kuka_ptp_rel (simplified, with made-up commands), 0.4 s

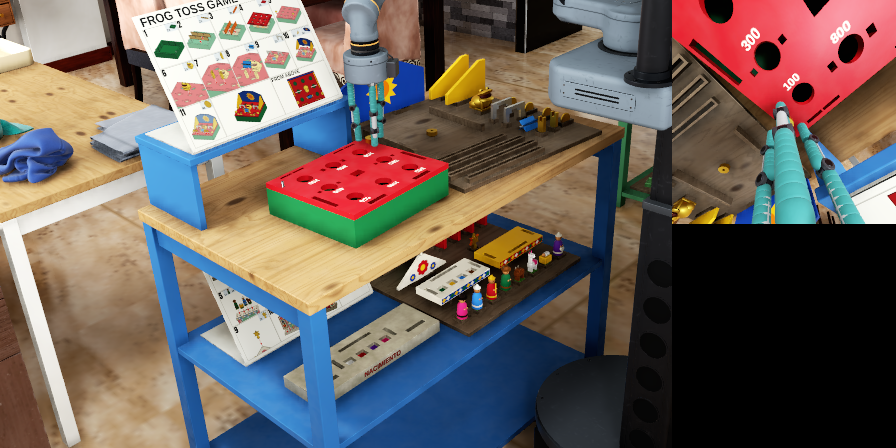R joints 10 -49 61 77 -13 50 -155, 568 252 96, 0 0 -100, -2 100 0, 44. Torso joints 851. Base. Camera -751 1486 816, 68 -57 -46, -67 -74 -8

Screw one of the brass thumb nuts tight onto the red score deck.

PTP_REL {A1 -0.17, A2 0.12, A3 0.07, A4 -0.17, A5 -0.03, A6 0.13, A7 -0.26}
GRIP(4.4)
